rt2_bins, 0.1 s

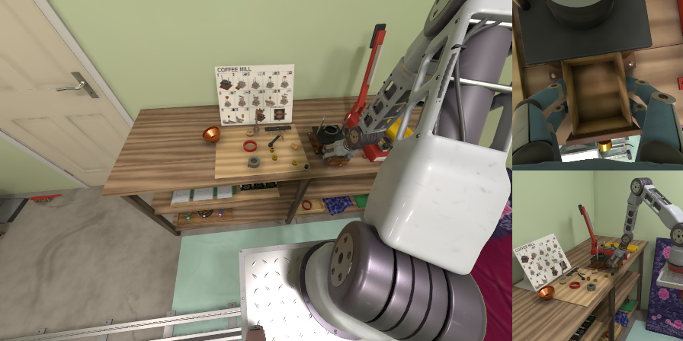R 707 -260 35, 42 -8 -90, -13 -99 3, 77, tips 18 -49 147, 18 44 147, -18 48 147, -18 -45 147. Base. Head -6 54. Camera 195 183 672, 58 -6 -81, -10 -99 0

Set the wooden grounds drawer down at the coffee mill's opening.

0 130 128 128 128 128 128 131 128 128 128 128 128 128 128 128 128 128 128 128 128 128 128 128 128
